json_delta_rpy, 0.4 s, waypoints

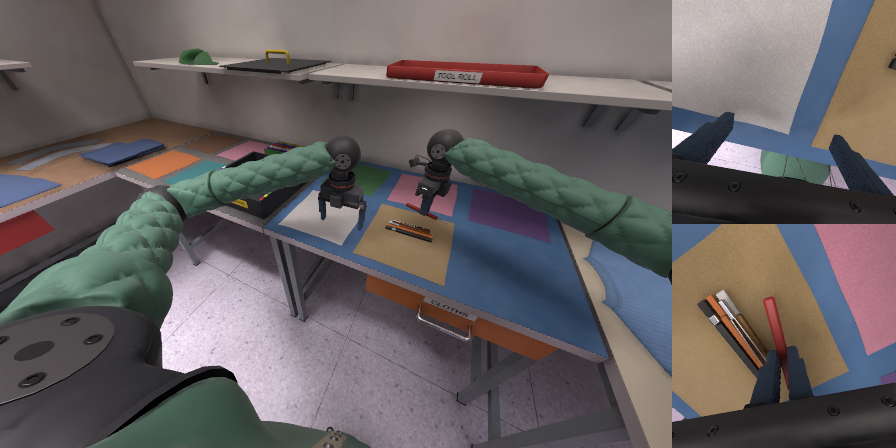R 782 10 826, 1 0 -100, 94 -35 1, 10. L 620 234 831, 0 0 -100, 0 -100 0, 110. Base. Camera 140 37 1267, 69 31 -66, 41 -91 0

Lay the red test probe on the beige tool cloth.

{"right": {"position": {"x": -50.5, "y": 26.4, "z": -3.4}, "rotation": {"roll": 0.1, "pitch": 0.4, "yaw": 14.9}, "grip": 0.00}, "left": {"position": {"x": 0.0, "y": -0.3, "z": 0.0}, "rotation": {"roll": 0.1, "pitch": -0.1, "yaw": 0.0}}, "base": {"forward": 0.1, "left": 0.1, "turn_left": 0.0}}
